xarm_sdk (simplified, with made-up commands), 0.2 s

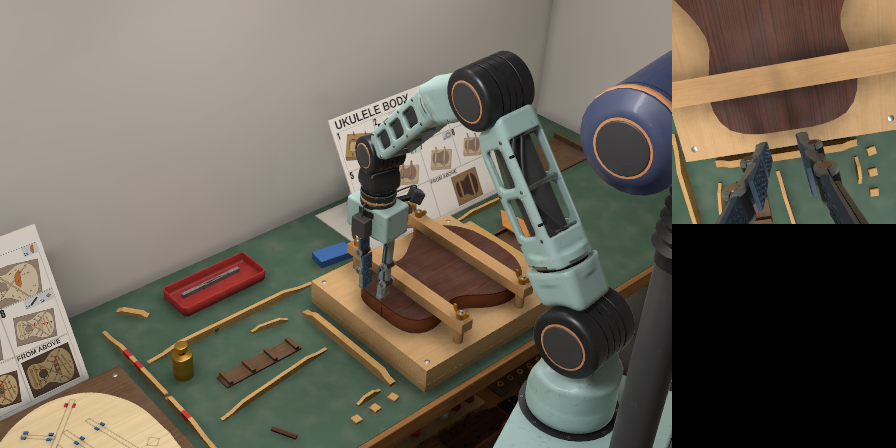R 453 -205 85, 0 0 -100, -96 29 0, 32. Base. Camera -154 1111 1216, 38 -73 -57, -88 -47 1
arm.set_servo_cartesian([453.0, -205.3, 84.7, -179.9, 0.1, -106.7])
arm.set_gripper_position(196)
base.move(0.0, 0.0, 0.0)

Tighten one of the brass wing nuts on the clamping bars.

arm.set_servo_cartesian([476.3, -235.6, 96.4, -179.9, 0.1, -90.6])
arm.set_gripper_position(189)
base.move(-0.1, -0.1, 0.0)
